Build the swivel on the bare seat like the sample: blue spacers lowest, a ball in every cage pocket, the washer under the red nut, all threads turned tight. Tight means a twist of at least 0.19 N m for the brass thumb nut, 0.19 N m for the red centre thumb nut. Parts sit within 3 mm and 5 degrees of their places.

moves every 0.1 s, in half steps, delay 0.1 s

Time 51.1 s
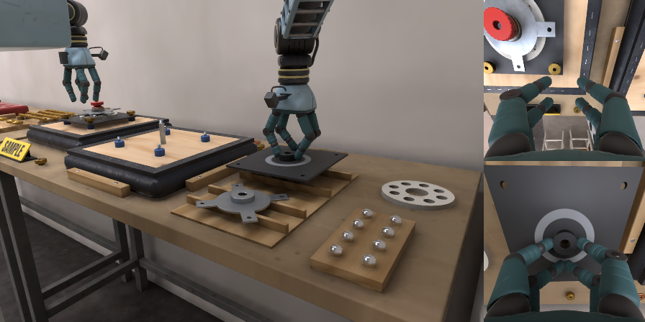C518 R522549424500600501420500560029t518478630i519524631m481506626r481495626e517465352 L386528501499600500580501440036t518526631i519474631m481474631r481526631e311464489

R394432551e508488550
R389442555e508488565
R388452556e506492576
R387456554e504494580
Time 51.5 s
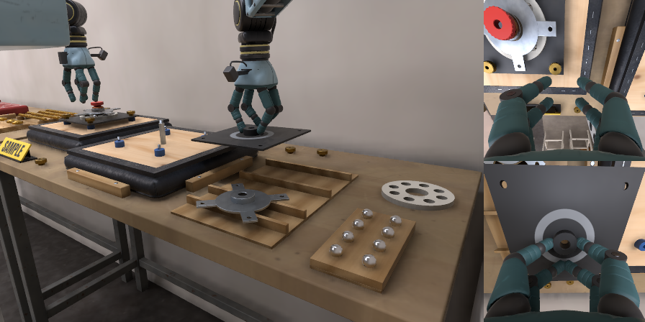C518 R503538434501600500420500560029t518478630i519524631m481505626r481495626e518463359 L386528501499600500580500440036t518526631i519474631m481474631r481526631e311464489

R387456554e498494589
R387456554e493492595
R387456554e486488600
R387456554e479488602
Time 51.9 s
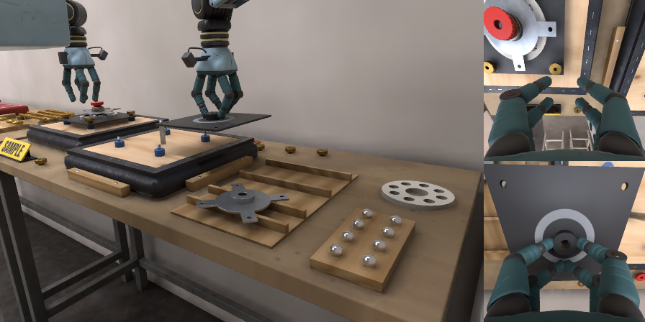C518 R483531444501600500420501560029t518478630i519524631m481505626r481495626e518462375 L386528501499600500580500440036t518526631i519474631m481474631r481526631e311464489

R388458553e470488604
R388464553e459492606
R398478549e457502593
R414502540e457510578
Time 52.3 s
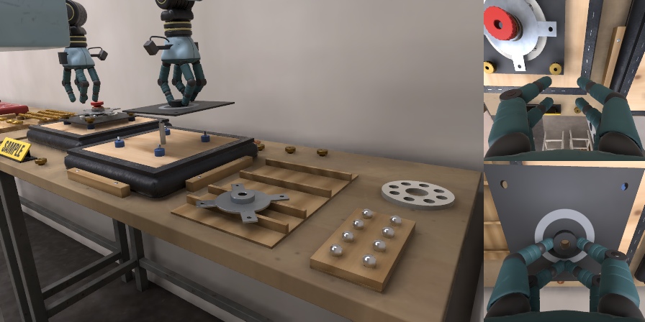C518 R463525454501600500420501560029t518478630i519524631m481505626r481495626e513461395 L386528502499600500580500440036t518526631i519474631m481474631r481526631e311464489

R442520525e468518552
R472530512e481514528
R493524500
hold
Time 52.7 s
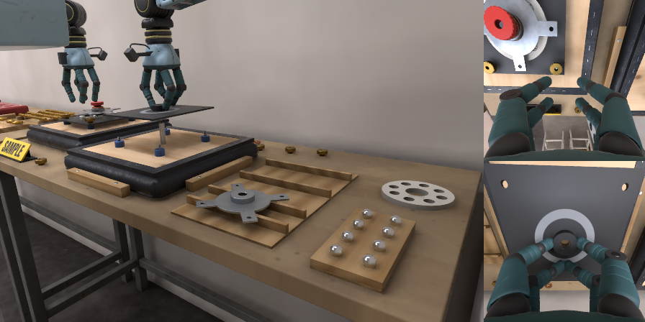C518 R453530459501600500420501560029t518478630i519524631m481505626r481495626e507463406 L385528502499600500580500440036t518526631i519474631m481474631r481526631e311464489

hold
hold
R499494498
hold
